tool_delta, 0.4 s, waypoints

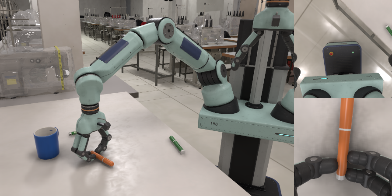R -189 499 767, 0 100 0, -63 0 -78, 11, tips 0 -19 158, 15 15 160, -15 14 160. L 376 159 749, 0 100 0, -94 0 35, 152, tips 0 92 177, 15 -91 178, -15 -91 178. Camera 505, 0 33 94, 100 -1 0

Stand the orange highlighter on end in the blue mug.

R467513401490450501489t500506497i500496498m500495498 L500500500
